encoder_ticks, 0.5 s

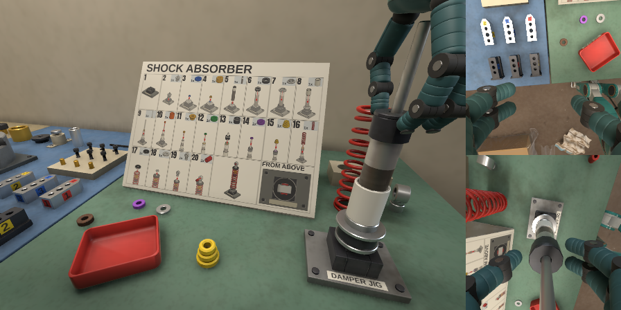R joints 109 43 -82 93 -77 85 51, 465 -43 228, 0 -1 -100, -94 -35 0, 46, tips 0 -32 145, 12 31 146, -12 31 147. L joints 69 119 -50 114 -65 90 -71, 316 464 307, 0 0 -100, 0 -100 0, 60, tips 0 39 145, 12 -38 146, -12 -38 146. Torso joints 472. Base. Head 22 25. Camera 193 34 277, 84 34 -42, 37 -93 0
3284,2538,1111,3105,1172,3017,2633,46,0,-32,145,12,31,146,-12,31,147,2829,3403,1481,3346,1312,3075,1238,60,0,39,145,12,-38,146,-12,-38,146,472,0,0,2048,2296,2329

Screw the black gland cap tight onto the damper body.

3252,2528,1160,3104,1141,3049,1940,47,0,-32,145,12,32,146,-12,32,147,2830,3404,1482,3346,1313,3075,1238,60,0,39,145,12,-38,146,-12,-38,146,472,0,0,2048,2295,2329
